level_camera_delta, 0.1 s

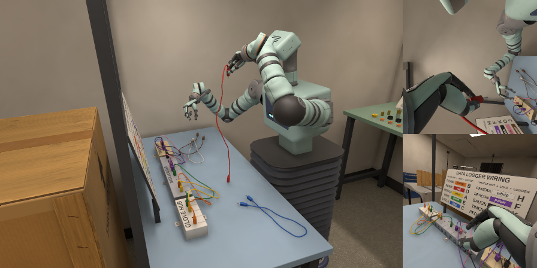R -70 476 1299, 19 77 -61, -82 -21 -53, 14, tips 12 21 105, 13 58 106, 5 37 62. L 104 206 1112, -63 74 25, 4 35 -94, 1, tips 13 -29 104, 14 -47 105, 5 -38 52. Base. Camera 1535, -2 40 92, 100 5 0

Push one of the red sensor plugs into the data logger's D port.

R500500500500500500499t500500500i500500500m500500500 L486547498494496502499t501482493i503517492m500500500 B500500500
